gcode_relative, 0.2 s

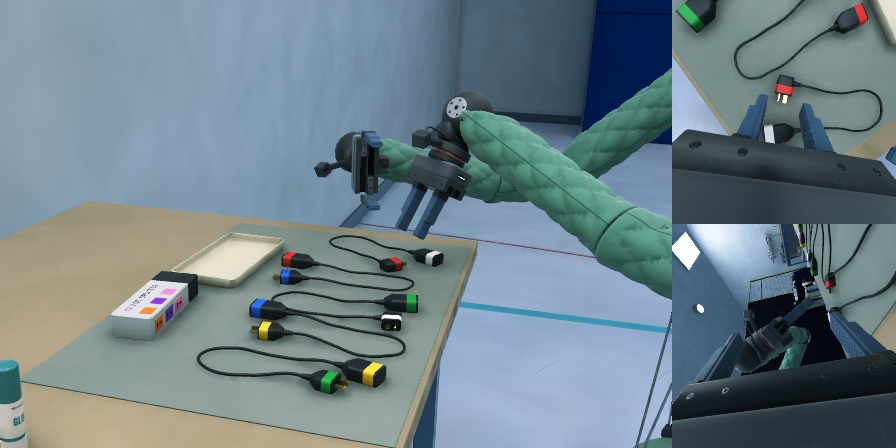R 768 387 120, -47 88 0, 0 0 -100, 110. L 658 527 72, 33 38 -87, 76 -65 0, 42. Camera 370 1745 458, 31 -90 -29, -94 -34 2

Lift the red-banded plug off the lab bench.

T1 G91 G1 X0.0 Y0.1 Z0.0
T2 G91 G1 X5.4 Y5.0 Z-14.7
